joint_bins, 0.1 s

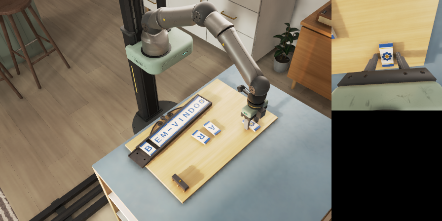R joints -4 57 -12 65 12 60 -7, 705 -30 26, 0 0 -100, 4 100 0, 53. Torso joints 511. Base. Camera 1140 -811 1091, -53 40 -75, 66 74 -7

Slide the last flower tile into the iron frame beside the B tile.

128 128 128 128 128 128 128 57 128 128 128 128
